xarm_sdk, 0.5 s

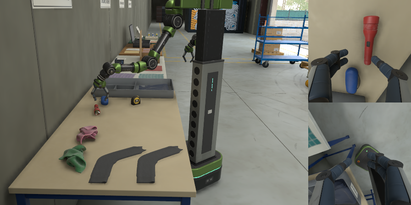R 407 -269 1047, 0 0 -100, -77 -64 0, 36, tips 0 -27 146, 12 26 147, -12 26 147. L 131 847 914, 0 -1 -100, 46 89 -1, 55, tips 0 37 146, 12 -35 147, -12 -36 147. Base. Camera -1671 1680 1556, 76 -56 -32, -59 -81 2
right.set_servo_cartesian([406.7, -268.6, 1047.1, 179.8, -0.2, -50.1])
right.set_gripper_position(243)
right.move_thumb(0.0, -27.1, 145.7)
right.move_index(11.5, 26.1, 146.8)
right.move_middle(-11.5, 25.8, 146.8)
left.set_servo_cartesian([131.3, 846.8, 914.0, -179.7, 0.5, 152.4])
left.set_gripper_position(373)
left.move_thumb(0.0, 37.0, 145.7)
left.move_index(11.5, -35.3, 146.8)
left.move_middle(-11.5, -35.6, 146.8)
base.move(0.0, 0.0, 0.0)

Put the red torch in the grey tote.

right.set_servo_cartesian([406.6, -269.1, 1047.0, 179.8, -0.1, -50.1])
right.set_gripper_position(247)
right.move_thumb(0.0, -27.4, 145.8)
right.move_index(11.5, 26.5, 146.9)
right.move_middle(-11.5, 26.4, 147.1)
left.set_servo_cartesian([136.1, 878.4, 864.0, -180.2, 0.1, 155.1])
left.set_gripper_position(375)
left.move_thumb(0.0, 37.2, 145.8)
left.move_index(11.5, -35.7, 146.9)
left.move_middle(-11.5, -35.6, 146.9)
base.move(0.0, 0.1, 0.0)
